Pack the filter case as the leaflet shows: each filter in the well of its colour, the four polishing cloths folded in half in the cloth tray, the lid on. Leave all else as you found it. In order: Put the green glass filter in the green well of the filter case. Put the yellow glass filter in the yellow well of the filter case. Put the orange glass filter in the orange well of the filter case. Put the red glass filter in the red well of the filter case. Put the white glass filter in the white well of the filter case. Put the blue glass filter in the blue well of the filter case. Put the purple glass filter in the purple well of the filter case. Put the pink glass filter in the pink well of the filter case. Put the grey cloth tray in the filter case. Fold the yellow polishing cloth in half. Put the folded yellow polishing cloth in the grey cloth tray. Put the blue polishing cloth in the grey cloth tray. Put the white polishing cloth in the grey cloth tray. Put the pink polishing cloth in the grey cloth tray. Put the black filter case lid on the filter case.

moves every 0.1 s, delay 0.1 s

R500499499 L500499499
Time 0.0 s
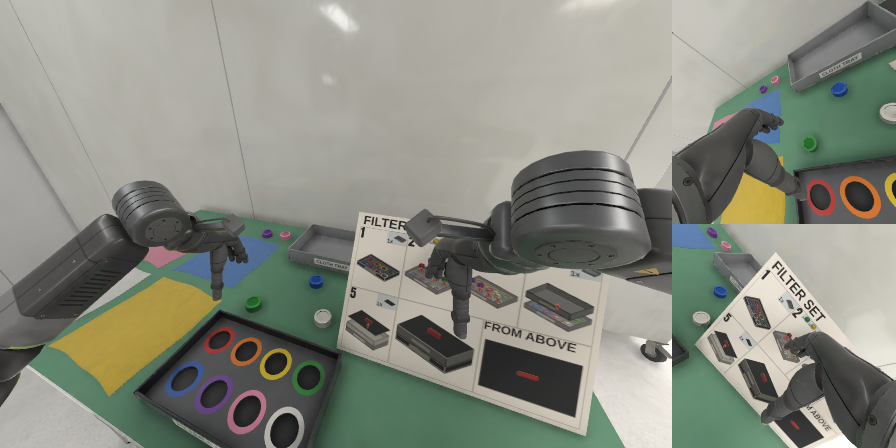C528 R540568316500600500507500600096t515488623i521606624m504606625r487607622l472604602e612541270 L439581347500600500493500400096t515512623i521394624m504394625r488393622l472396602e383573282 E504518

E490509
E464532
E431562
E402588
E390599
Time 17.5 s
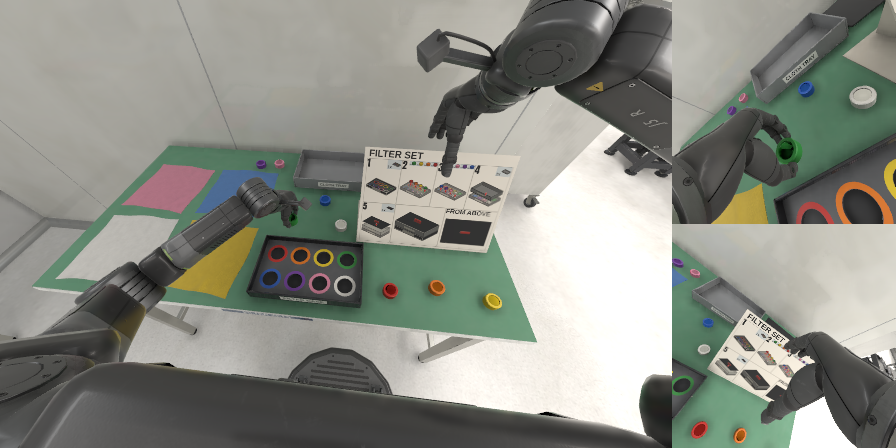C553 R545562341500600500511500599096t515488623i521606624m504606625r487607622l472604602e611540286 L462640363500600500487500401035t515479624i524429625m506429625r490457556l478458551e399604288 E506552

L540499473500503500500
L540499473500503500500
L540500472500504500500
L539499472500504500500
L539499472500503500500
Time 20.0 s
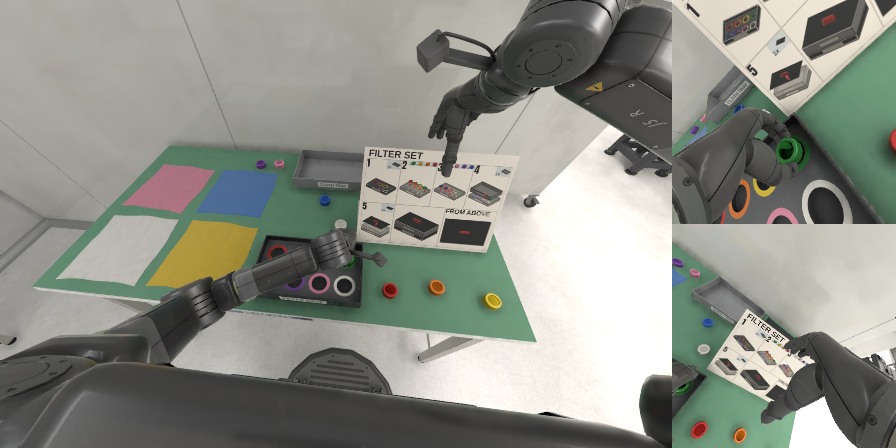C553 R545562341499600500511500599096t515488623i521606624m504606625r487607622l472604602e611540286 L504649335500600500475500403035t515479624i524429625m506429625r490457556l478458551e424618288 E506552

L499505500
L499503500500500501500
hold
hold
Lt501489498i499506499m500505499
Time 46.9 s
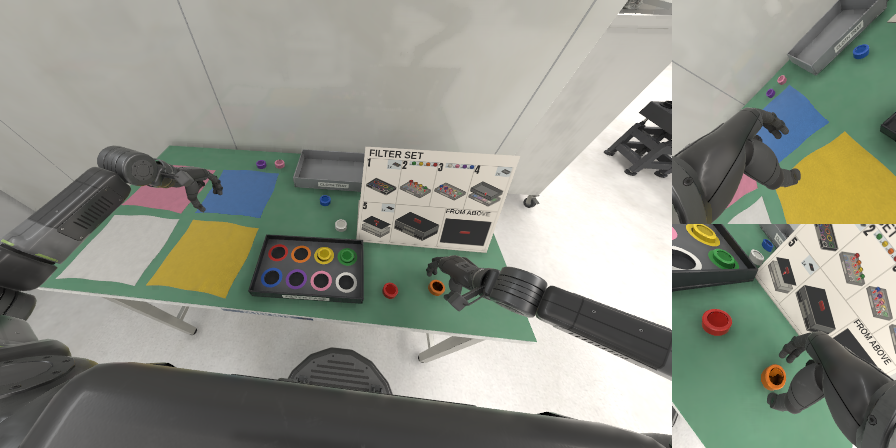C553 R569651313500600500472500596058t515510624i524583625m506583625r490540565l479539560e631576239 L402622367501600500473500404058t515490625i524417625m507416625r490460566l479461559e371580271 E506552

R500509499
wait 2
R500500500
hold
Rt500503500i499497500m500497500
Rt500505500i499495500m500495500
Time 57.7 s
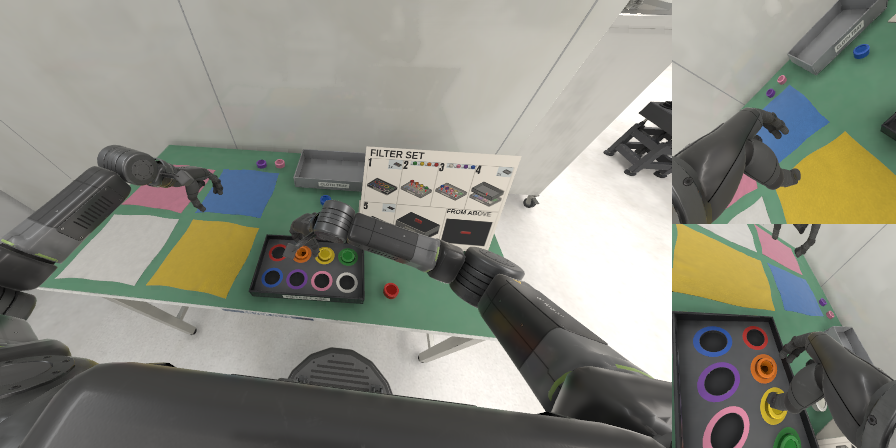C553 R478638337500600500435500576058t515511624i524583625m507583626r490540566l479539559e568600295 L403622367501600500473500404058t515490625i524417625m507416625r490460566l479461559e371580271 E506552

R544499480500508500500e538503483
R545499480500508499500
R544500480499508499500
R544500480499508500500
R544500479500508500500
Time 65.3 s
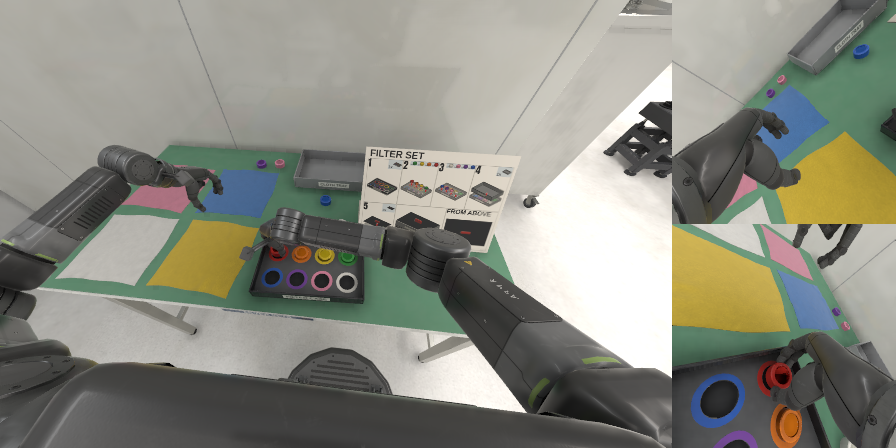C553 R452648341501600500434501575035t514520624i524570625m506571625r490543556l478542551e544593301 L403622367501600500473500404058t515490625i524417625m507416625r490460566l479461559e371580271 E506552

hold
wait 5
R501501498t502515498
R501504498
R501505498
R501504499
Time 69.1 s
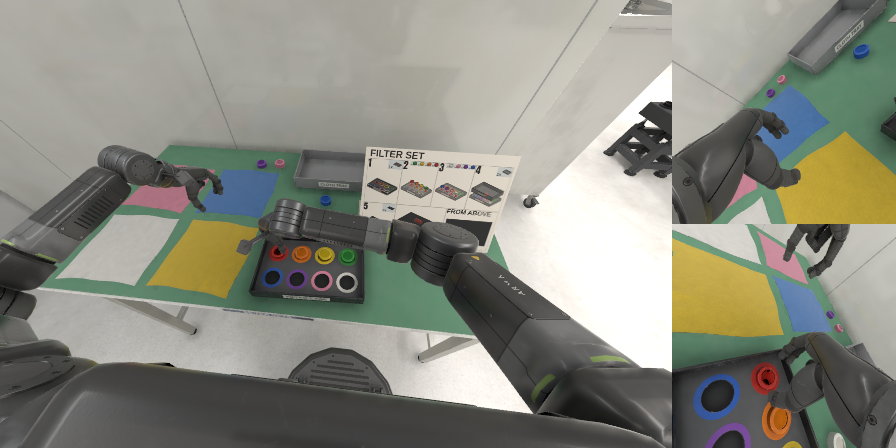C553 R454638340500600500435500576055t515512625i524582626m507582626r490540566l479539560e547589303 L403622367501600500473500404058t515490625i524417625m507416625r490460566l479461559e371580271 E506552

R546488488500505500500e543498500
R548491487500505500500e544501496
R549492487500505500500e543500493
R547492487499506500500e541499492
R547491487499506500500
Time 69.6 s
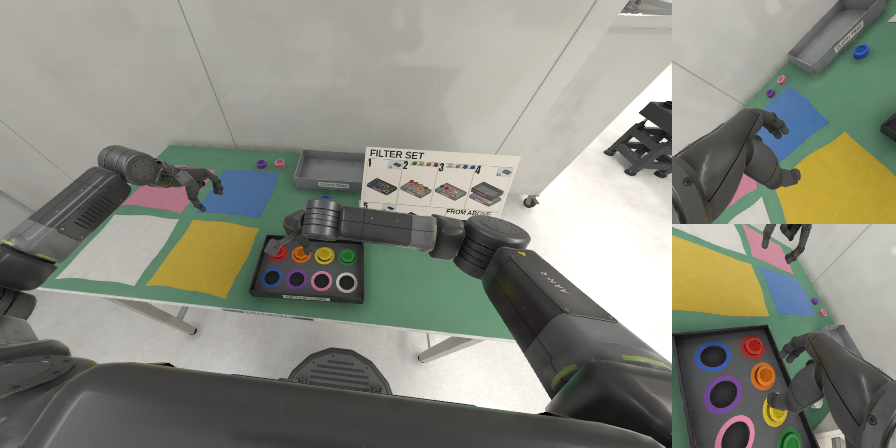C553 R474632335500600501441499581058t515510625i524584626m507583626r490540566l479539560e568587303 L403622367501600500473500404058t515490625i524417625m507416625r490460566l479461559e371580271 E506552

R548492487500506500500 L501499499
R548492487500505500500 L506499499
R548491487500505500500 L512499499
R548491488499506500500e540491482 L522501499
R548492488499506499500 L530502500
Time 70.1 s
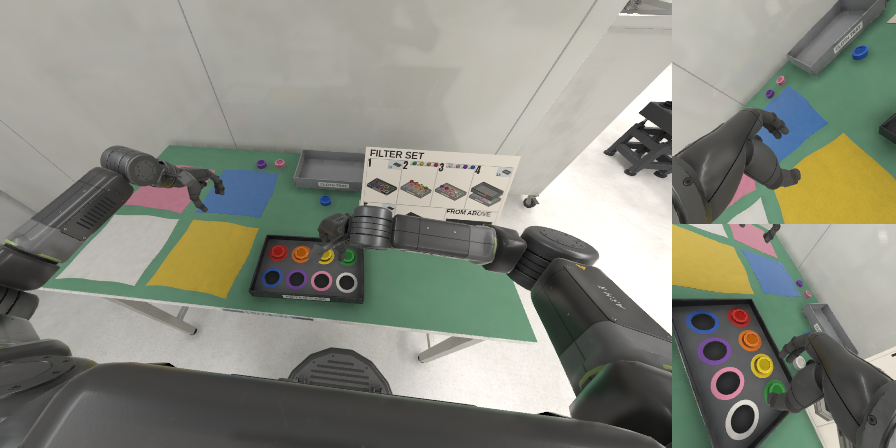C553 R498628329499600501450499586058t515510625i524584626m507583626r490540566l479539560e589586295 L405622367501600500473500404058t515490625i524417625m507416625r490460566l479461559e372581271 E506552

R547492487500505499500 L541504500500501500500
R547491487500505500500 L546505500
R547491488500506500500 L549505500
R548491488499506500500 L550505500
R548492487500505500500e536481464 L550504500
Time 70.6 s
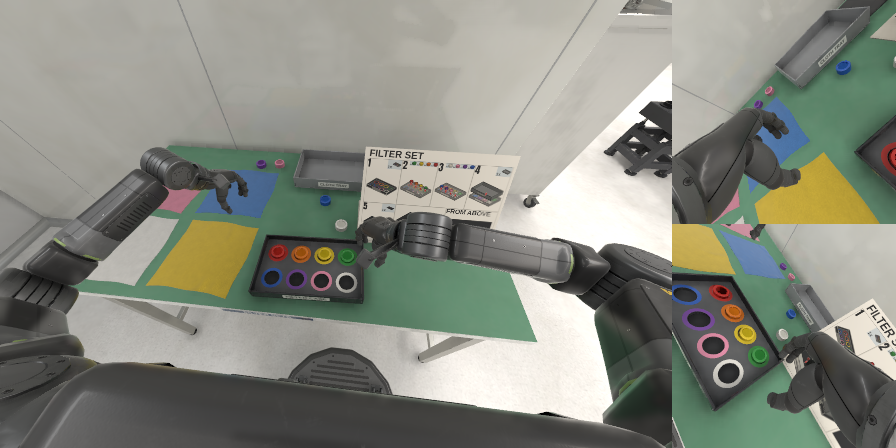C553 R519624324499600501458499591058t515510625i524584626m507583626r490540566l479539560e609581283 L421624368501600499472500404058t515490625i524417625m507416625r490460566l479461559e378588278 E506552

R548492487500505500500 L551505500
R548492487500506500500 L550505500
R547492487499506500500 L549505500
R547491488500506500500 L549504500
R545491488500505500500 L549505500
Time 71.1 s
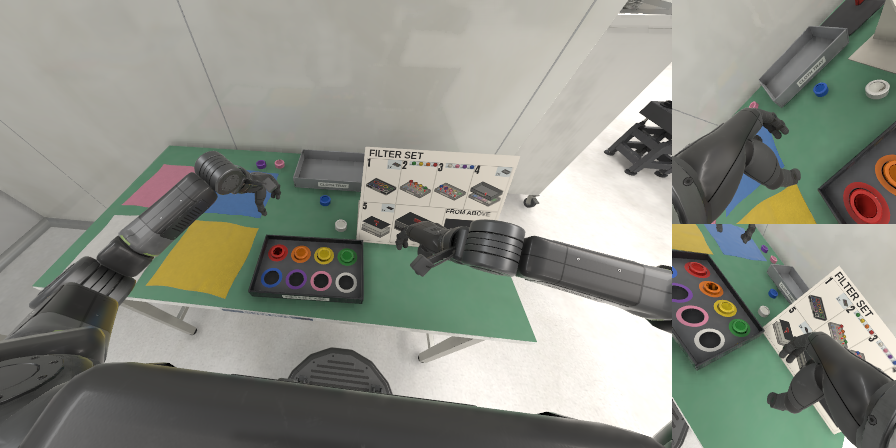C553 R545620318499600500468499595058t515510625i524584626m507583626r490540566l479539560e626572262 L448627368501600499472500404058t515490625i524417625m507416625r490460566l479461559e390597288 E506552

R541492489500505500500 L549505500
R534493491500504500500 L548506500e533508518
R524495494 L548506500
R515497496500502499500 L548505500
R507498498 L549506501
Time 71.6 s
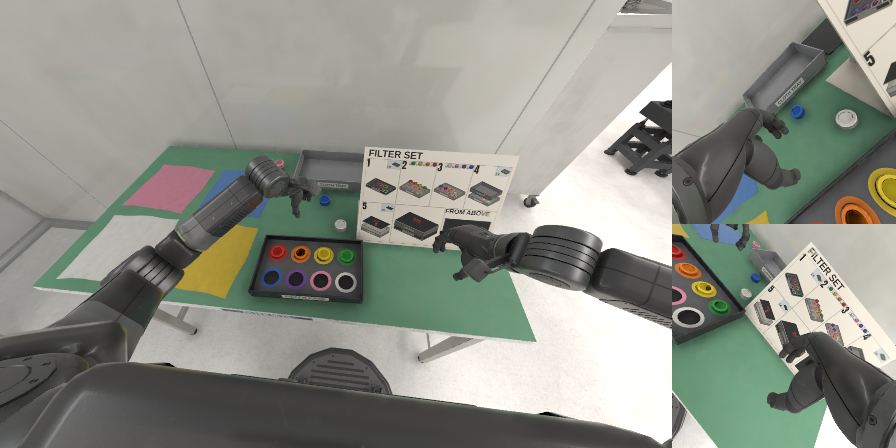C553 R563617313499600501475499597058t515510625i524584626m507583626r490540566l479539560e633562242 L473631369500600499472500404058t515490625i524417625m507416625r490460566l479461559e407602297 E506552

L547507501501500501500
L545513500
L540519500
L528527499
L515531498
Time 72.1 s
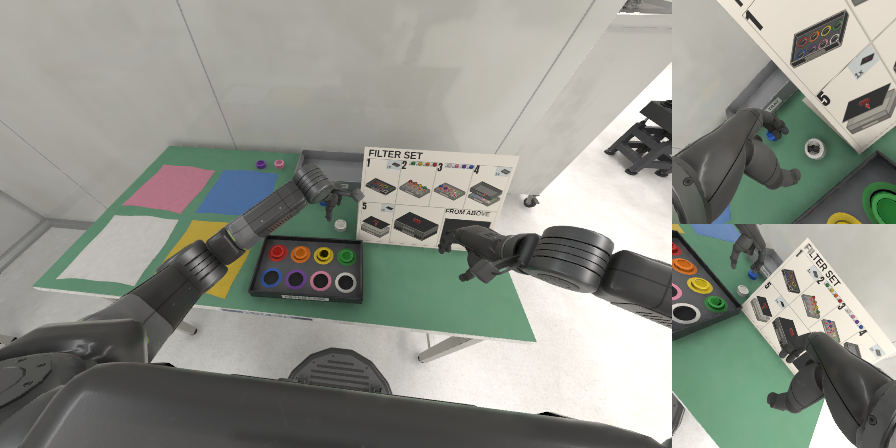C553 R565617313500600501476499597058t515510625i524584626m507583626r490540566l479539560e633561240 L496636369499600500472500404058t515490625i524417625m507416625r490460566l479461559e425606302 E506552

L505528499
L501522499
L500518499
L499516499
L499514500
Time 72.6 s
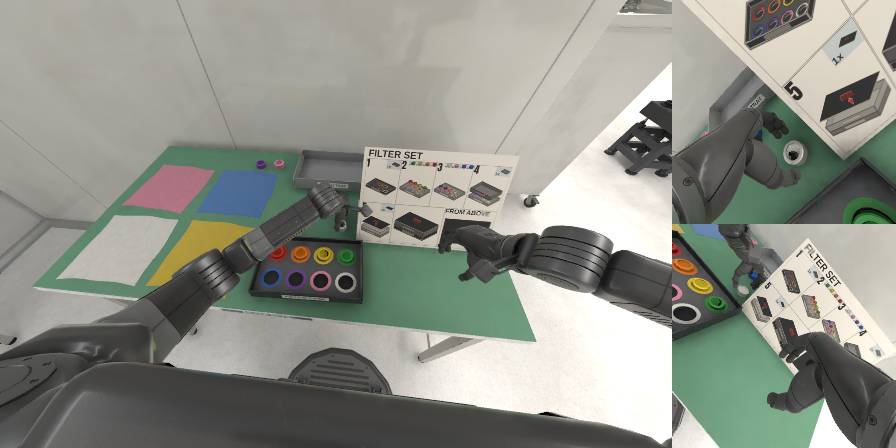C553 R565617313500600501476499597058t515510625i524584626m507583626r490540566l479539560e633561240 L501649369499600500472500404058t515490625i524417625m507416625r490460566l479461559e430610299 E506552

L499511500
L500506499
Le498499502
hold
hold
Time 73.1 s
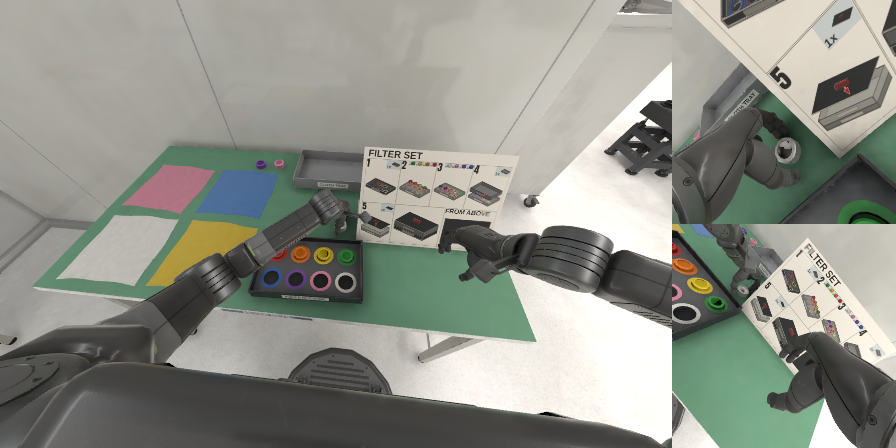C553 R565617313500600501476499597058t515510625i524584626m507583626r490540566l479539560e633561240 L501654369499600500472500404058t515490625i524417625m507416625r490460566l479461559e430611298 E506552

hold
L498499500
hold
R498500499 L497499501
R497500500 L496500501
hold
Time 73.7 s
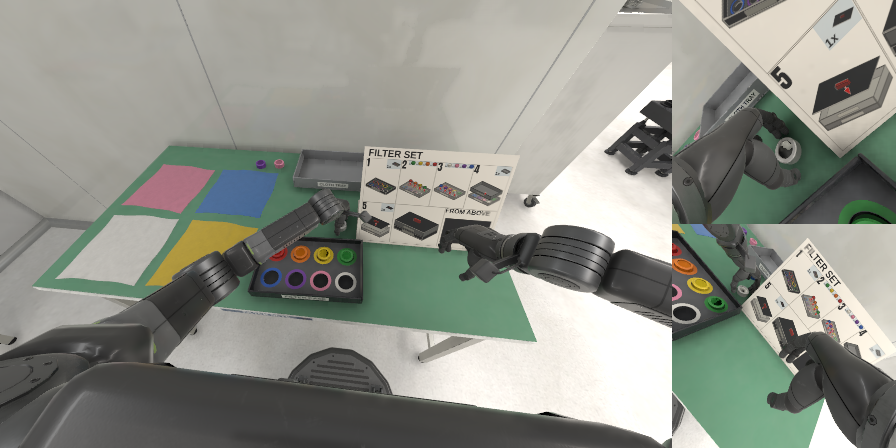C553 R565616313500600501476499597058t515510625i524584626m507583626r490540566l479539560e633561240 L500654369499600500472500404058t515490625i524417625m507416625r490460566l479461559e430610298 E506552

hold
hold
Lt500495500i500504500m500504500
Li500505500m500505500
R499499499 Lt500495500i500505500m500505500
Lt500496500i500505500m500505500
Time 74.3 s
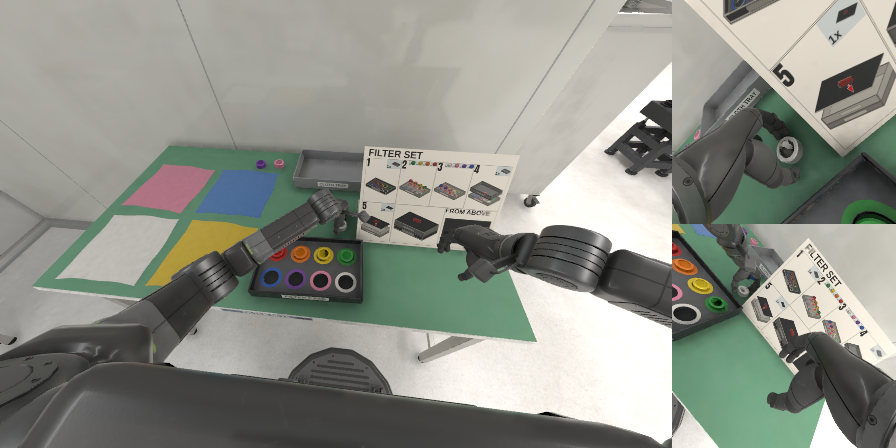C553 R564617313500600501476499597058t515510625i524584626m507583626r490540566l479539560e633561241 L500654369499600500472500404051t515486625i524420625m507420625r490460566l479461559e429610298 E506552

Lt500496500i500505500m500505500
Lt500496500i500505500m500505500
Lt500496500i500505500m500505500
Lt500496500i500506500m500505500
Lt500500499i500501500m500505500
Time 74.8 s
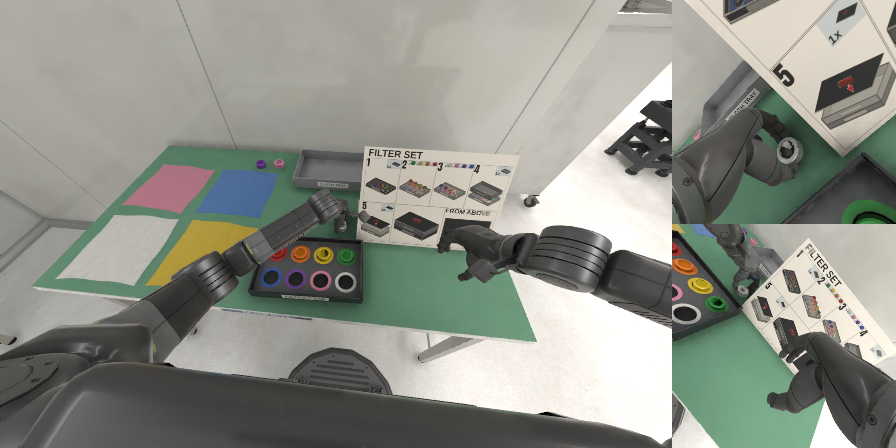C553 R564617313500600501476499597058t515510625i524584626m507583626r490540566l479539560e633561241 L500654369499600500472500404039t515481625i524427626m507428625r490460566l479461559e429610298 E506552

Lt500498500i500502500m500501500
Lt501491499i499504499m500501499r500500499
Lt501485498i499506499m500503499r500500497l500500497
Lt501485497i499507498m500505498
Li499509498m499506498r500500497
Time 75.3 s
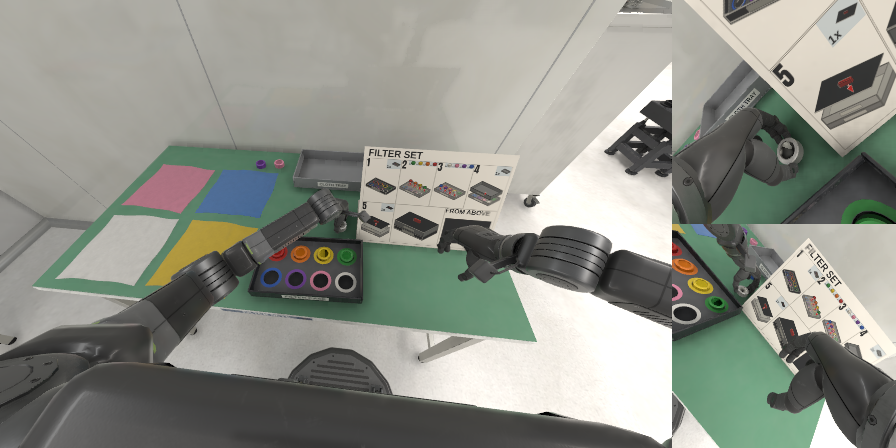C553 R564617313500600501476499597058t515510625i524584626m507583626r490540566l479539560e633561241 L500654369499600500472500404036t515480625i524428626m507429625r490460565l479461558e429610298 E506552

Lm499507498r500500497l501499498
Lt501486497l501499498
Lr500500497l501499498
Lt502485497l500500498
Lr500499497l500500498
L500498499t501484497i499509498l500500498
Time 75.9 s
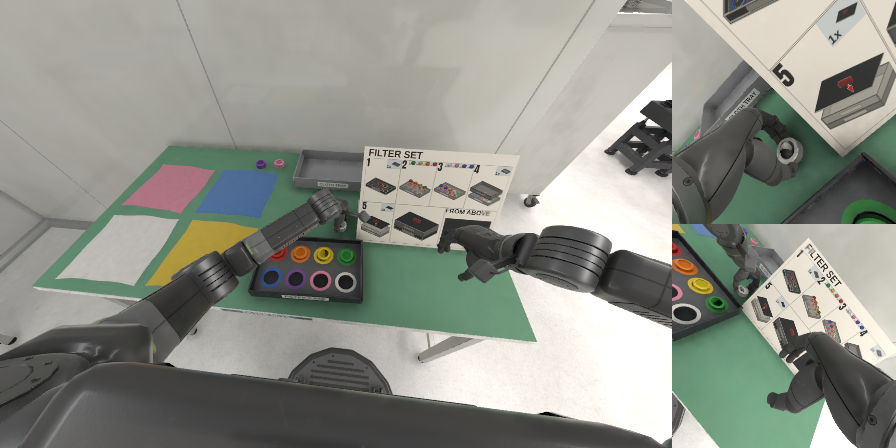C553 R564617313500600501476499597058t515510625i524584626m507583626r490540566l479539560e633561241 L500654369499600500472500404035t515479624i524429626m506430625r490460559l479459554e429610298 E506552

hold
hold
Lr500499499l500499499
hold
hold
L499495499r499499499
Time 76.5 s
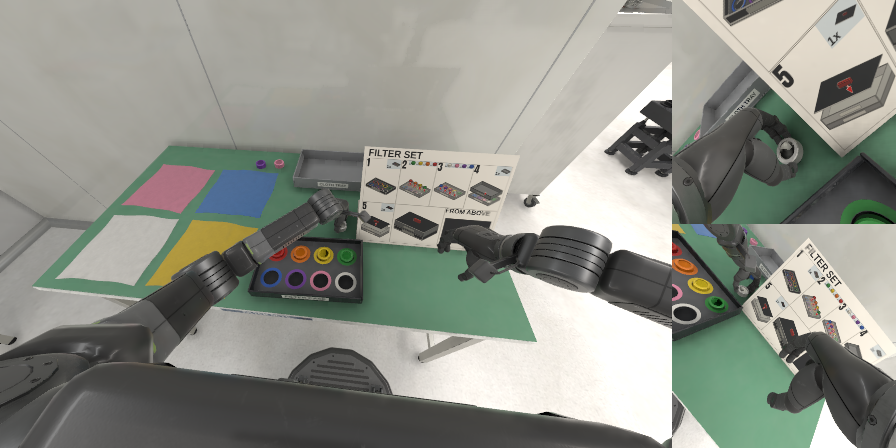C553 R564617313500600501476499597058t515510625i524584626m507583626r490540566l479539560e633561241 L500654369499600500472500404035t514479624i524429625m506430625r490458557l478459551e429610298 E506552

L499490499
L499481500
L499474499
L499469495500501500500
L500471489500502500500
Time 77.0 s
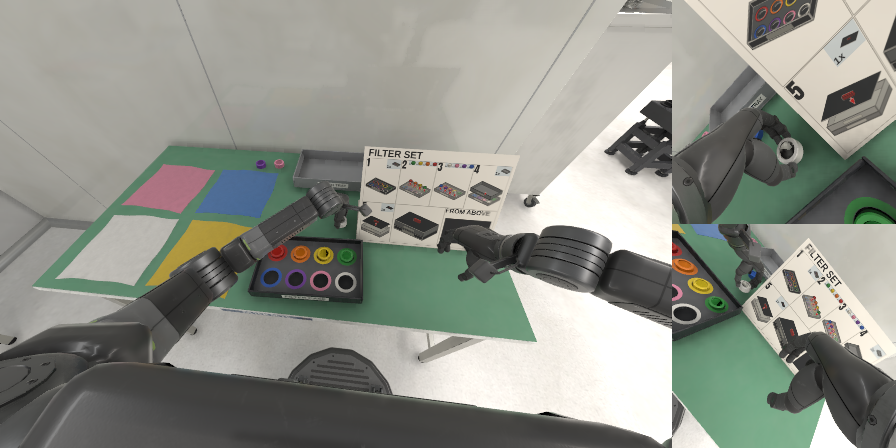C553 R564617313500600501476499597058t515510625i524584626m507583626r490540566l479539560e633561241 L500646369499600500472500404035t514479624i524429625m506430625r490458556l478458551e429609300 E506552

L500479478500505499500
L501488466499507499500
L501495457499509500500
L502498454500510500500e483506487
L502500453500510500500
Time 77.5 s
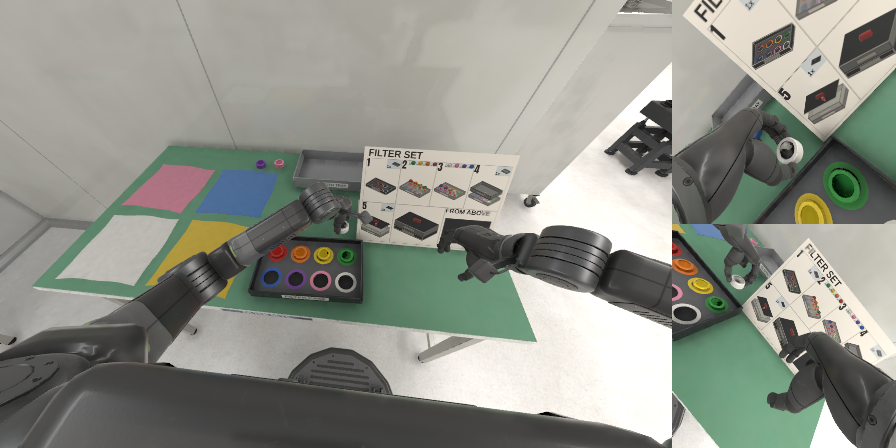C553 R564617313500600501476499597058t515510625i524584626m507583626r490540566l479539560e633561241 L501639357500600500464500407035t514479624i524429625m506430625r490458556l478458551e424610297 E506552

L502500452499510500500
L502499453499510500500
L502499453499510500500
L501499455500509500500
L501500457500509500500
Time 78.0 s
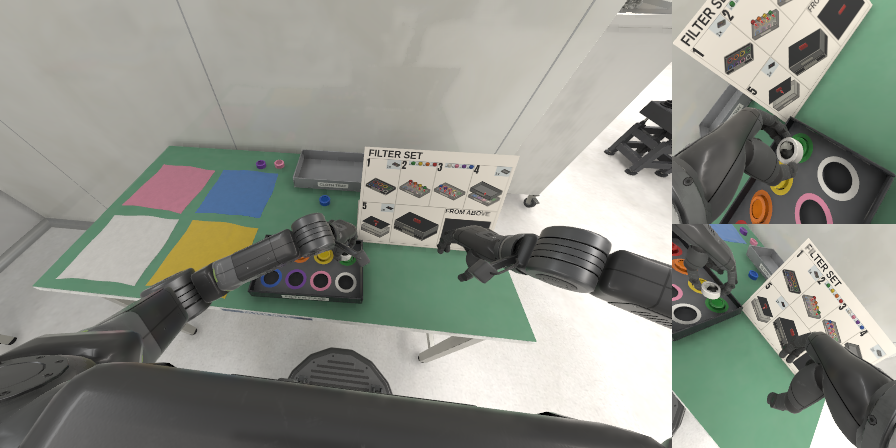C553 R565617313500600501476499597058t515510625i524584626m507583626r490540566l479539560e633561241 L502639331500600500447500415035t514479624i524429625m506430625r490458556l478458551e417613290 E506552

L501503463500508499500
L501508471499507499500
L500514484
L500518493e496503493
L499518498e497502495
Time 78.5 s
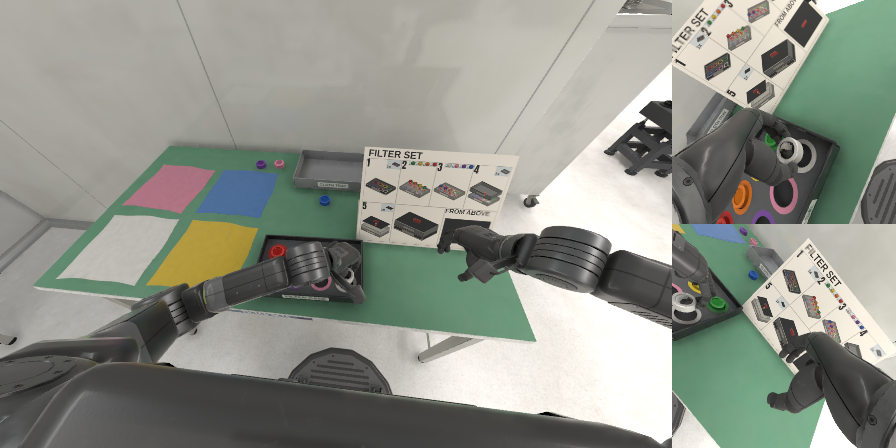C553 R565617313500600501476499597058t515510625i524584626m507583626r490540566l479539560e633561241 L503643317501600500438500421035t514479624i524429625m506430625r490458556l478458551e413617284 E506552

L499513500
L499506500500500500500
hold
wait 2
L499501501
L499503501
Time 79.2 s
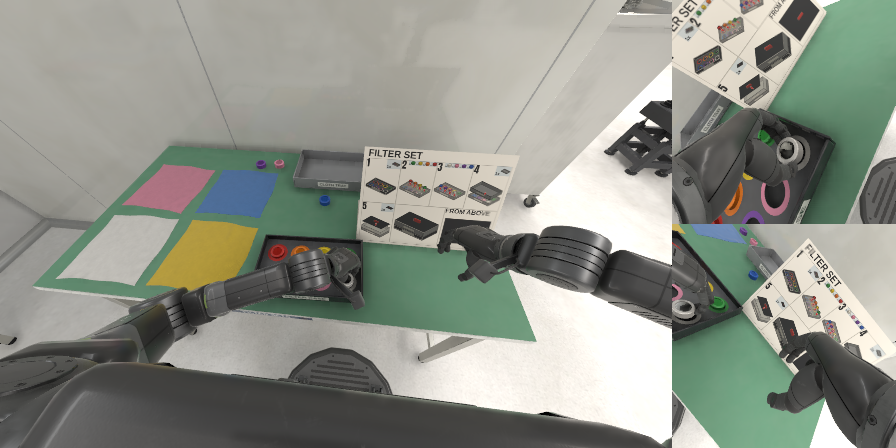C553 R565617313500600501476499597058t515510625i524584626m507583626r490540566l479539560e633561241 L503648316500600500438500421035t514479624i524429625m506430625r490458556l478458551e412617282 E506552

L499505501
L500505501
L500505501
L499504500
L499502500
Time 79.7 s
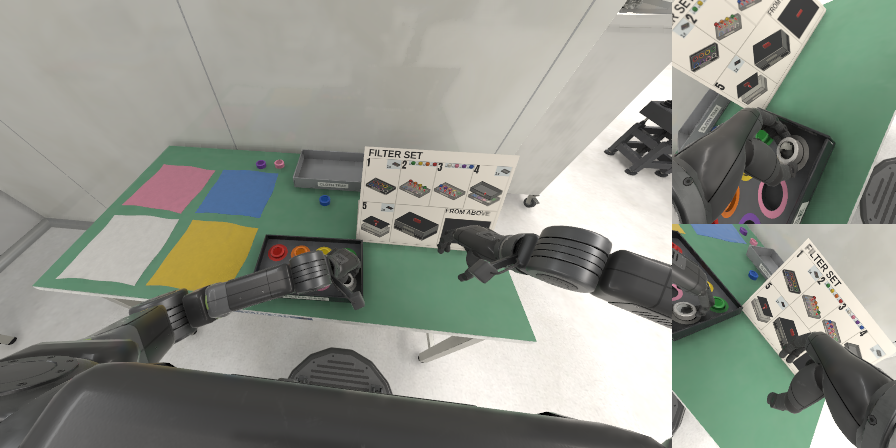C553 R565617313500600501476499597058t515510625i524584626m507583626r490540566l479539560e633561241 L503650317500600500438500421035t514479624i524429625m506430625r490458556l478458551e412618282 E506552

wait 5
L499499501
hold
hold
hold
Lt501492499i499505499m500503499
Lt500499500i500501500m500501500
Lt500501500i500499500m500499500
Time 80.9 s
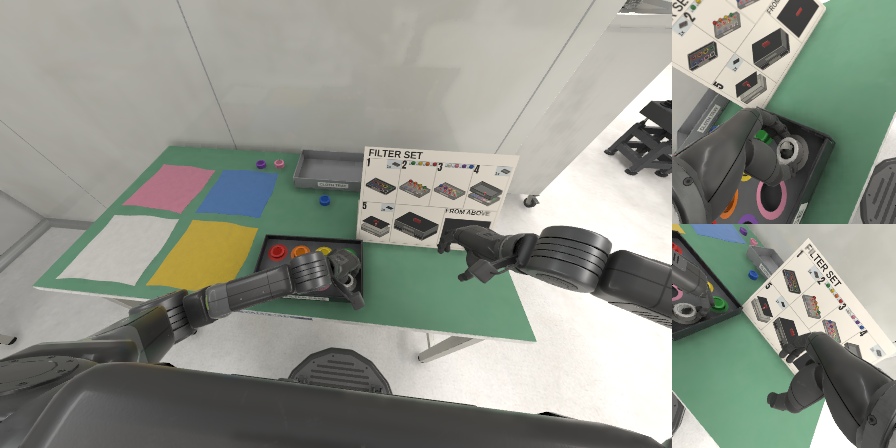C553 R565617313500600501476499597058t515510625i524584626m507583626r490540566l479539560e633561241 L503651317500600500438500421036t514480625i523429626m506430625r490458556l478458551e412618281 E506552

L499500500t500501500i500498500m500498500
Lt500501500i500497500m500497500
Lt500502500i500497500m500497500
Lt500503500i500497500m500497500
Lt501501500m500497500r500500503l500500503
Lr500501504l500501503
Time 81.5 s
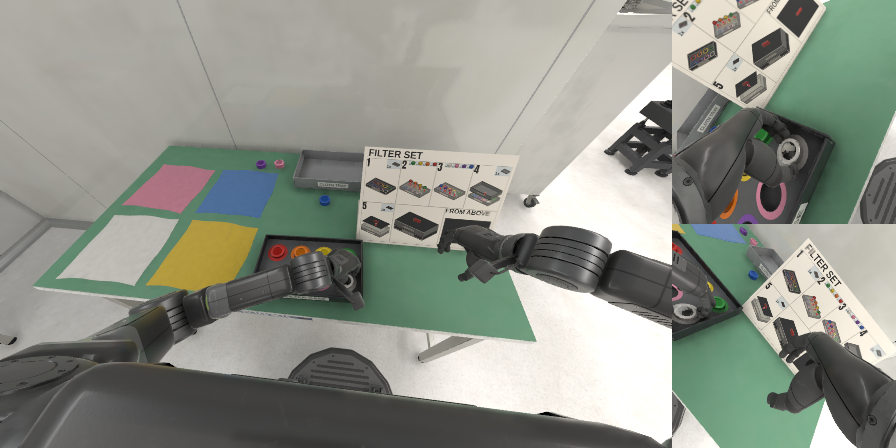C553 R565617313500600501476499597058t515510625i524584626m507583626r490540566l479539560e633561241 L503651317501600500438500421043t514483625i524424626m506426625r490458556l478458551e412618281 E506552

Lr500502507l501502506
Lr500500504l501501503
Lr500499503l500500503
Lr500500502l500500502
Lr500500502
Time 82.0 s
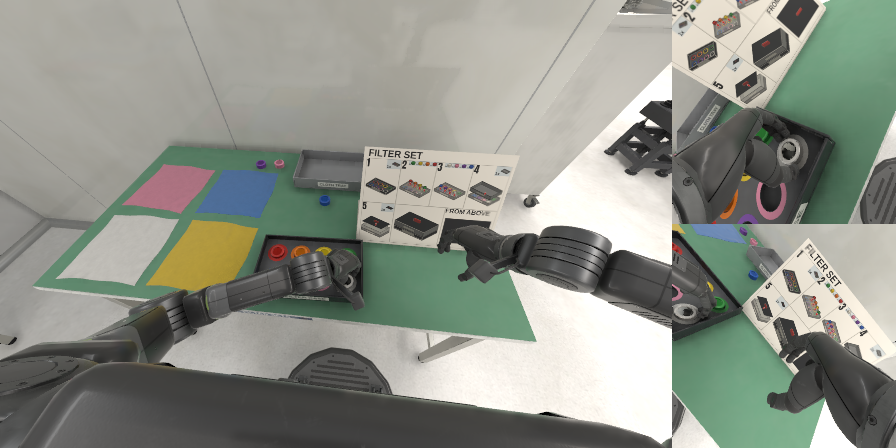C553 R565617313500600501476499597058t515510625i524584626m507583626r490540566l479539560e633561241 L503651317500600500438500421045t515483625i524423626m506424625r490458563l478460557e412618281 E506552

hold
L499498500r500501501l501500501
L499495500
L499490500r500501501l501501501
L499483500
L499478502t500502500i500498500m500497500
